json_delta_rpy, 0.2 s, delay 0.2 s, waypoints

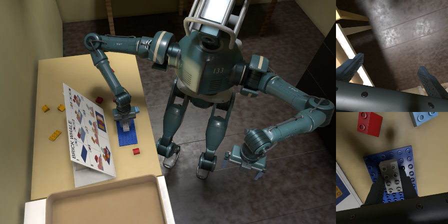R 254 -333 29, 1 -1 -100, -52 85 -2, 31. L 477 246 351, 0 0 -100, 0 100 0, 110. Base. Camera 986 107 1292, -57 -16 -81, -33 94 4

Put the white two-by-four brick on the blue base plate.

{"right": {"position": {"x": 0.0, "y": -0.9, "z": 0.0}, "rotation": {"roll": 0.0, "pitch": 0.0, "yaw": 0.3}, "grip": 0.37}, "left": {"position": {"x": 0.0, "y": -0.3, "z": 0.0}}}
